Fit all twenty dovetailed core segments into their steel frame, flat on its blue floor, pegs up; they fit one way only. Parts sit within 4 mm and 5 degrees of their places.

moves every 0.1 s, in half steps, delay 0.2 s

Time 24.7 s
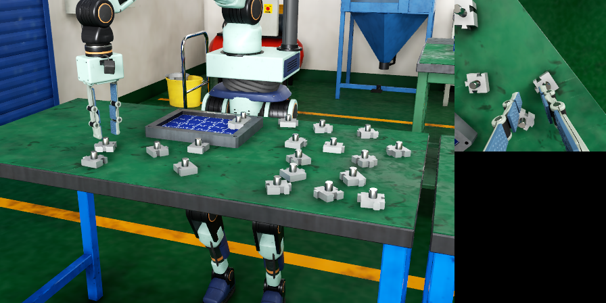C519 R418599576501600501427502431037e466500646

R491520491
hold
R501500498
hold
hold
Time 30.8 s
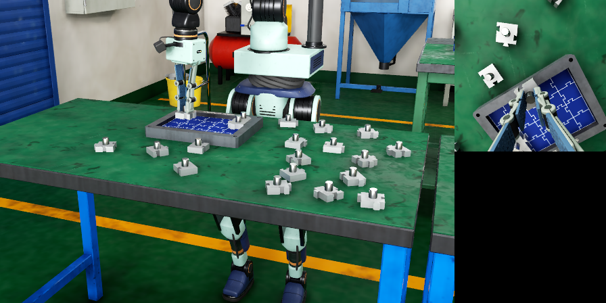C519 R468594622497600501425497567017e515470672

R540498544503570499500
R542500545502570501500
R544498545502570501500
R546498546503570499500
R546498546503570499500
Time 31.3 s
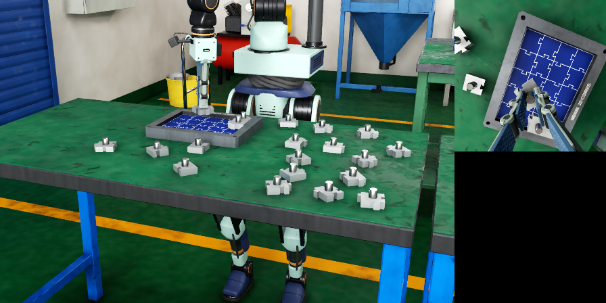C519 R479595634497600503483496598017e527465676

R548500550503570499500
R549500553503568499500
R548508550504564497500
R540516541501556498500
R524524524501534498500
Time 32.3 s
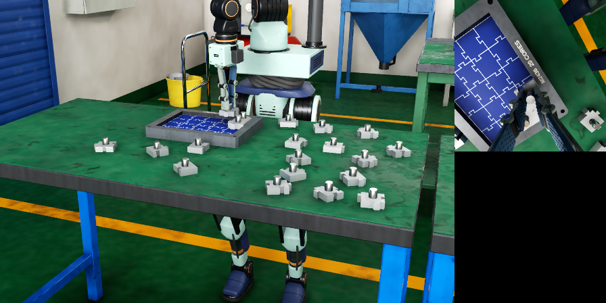C519 R497601652503600506564493576017e538462680

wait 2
R499500502
R498504504502502501500
R498506504
R500506500
R500506500
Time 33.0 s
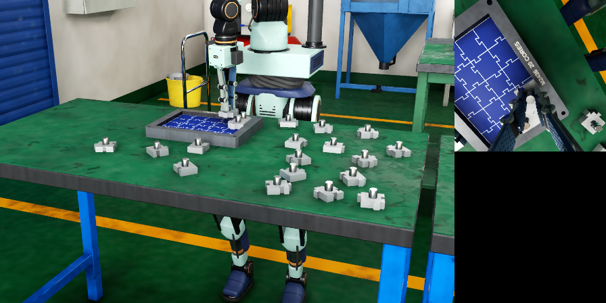C519 R496602653503600507565493576017e538462679

R504502497
R505502496
R501502494
R500502496497500501500
R503504499494500503500
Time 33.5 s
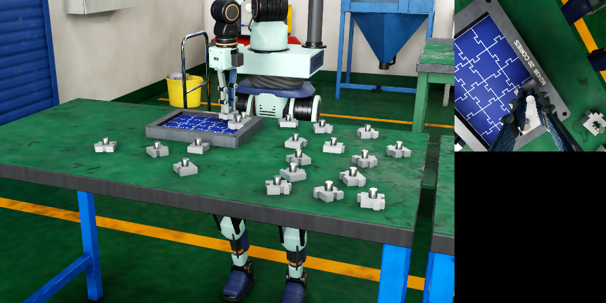C519 R497604652502600507565493576017e538463678

R502506501492500503500
R503508504493500501500
R503508504495500502500
R504508505497500501500
R504506505
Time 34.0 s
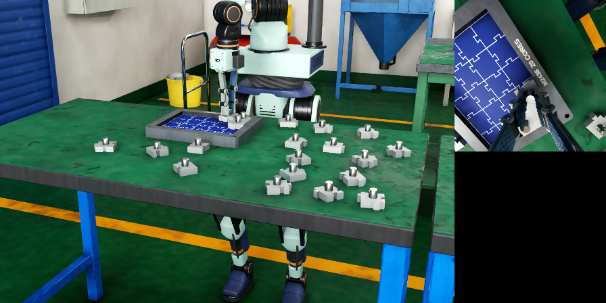C519 R497606652500600501565499576017e537462679

R503506504
R503506504
hold
hold
R500498500500500500500
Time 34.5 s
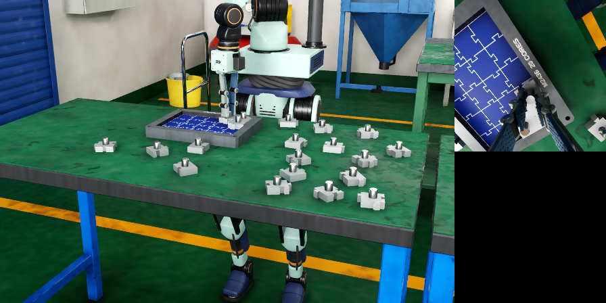C519 R497607653500600501565500576017e536463679

hold
hold
hold
R500500500500500500511
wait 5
R500498500
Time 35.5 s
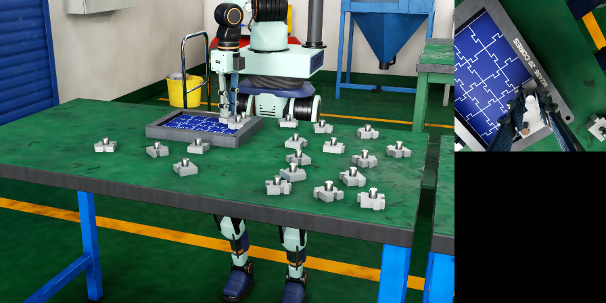C519 R497607653500600501565500576028e536463679

R501484503
R507466504500498500509
R537460499500490500500
R573466490500480500500
R598482490500472500500
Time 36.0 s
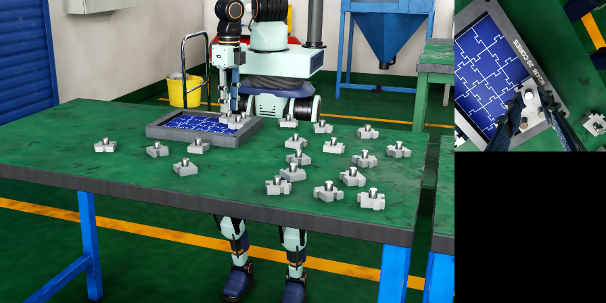C519 R498602653500600500564500577036e538460682

R608494495500468500500
R612500506501468498500
R612502515501468498500
R602506521499470497500
R587512523499474497500
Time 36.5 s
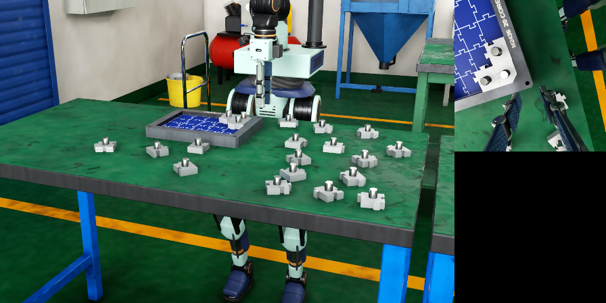C519 R526598653499600500540500592037e548455695

R557522516500482500500
R527528509500490500500
R509520505
R502506501
hold
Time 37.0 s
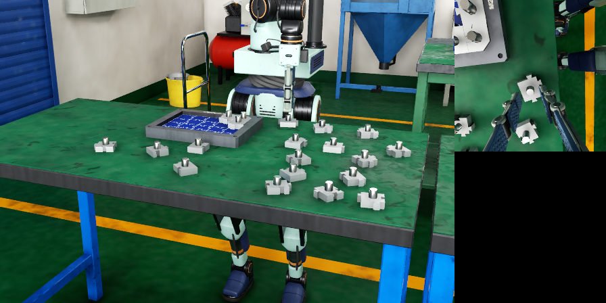C519 R543604657499600500523500597037e555456697

hold
R499512497501500498500
R497524496501500498490
R497530496
R500530500
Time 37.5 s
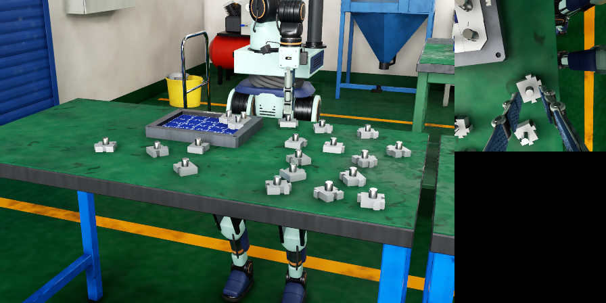C519 R543606657500600500523500597037e554456695

R499522502
R500512500
R500506500
hold
hold
